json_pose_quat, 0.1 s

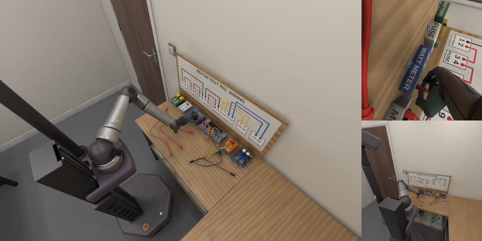R 699 25 871, 76 -51 -41, 54 84 -5, 0, tips 19 36 105, 18 58 108, 7 45 63, -10 43 56, -22 42 51. Base. Camera 174 -523 1862, 33 50 -80, 78 -62 -7
{"arm": {"position": [0.699, 0.025, 0.871], "rotation": [0.516, 0.221, 0.809, -0.175], "gripper": 0.000, "thumb": [0.019, 0.036, 0.105], "index": [0.018, 0.058, 0.108], "middle": [0.007, 0.045, 0.063], "ring": [-0.010, 0.043, 0.056], "little": [-0.022, 0.042, 0.051]}, "base": [0.000, 0.000, 0.000]}

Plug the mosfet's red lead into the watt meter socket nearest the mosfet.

{"arm": {"position": [0.699, 0.024, 0.872], "rotation": [0.516, 0.221, 0.809, -0.174], "gripper": 0.001, "thumb": [0.019, 0.034, 0.105], "index": [0.018, 0.060, 0.108], "little": [-0.021, 0.042, 0.051]}}
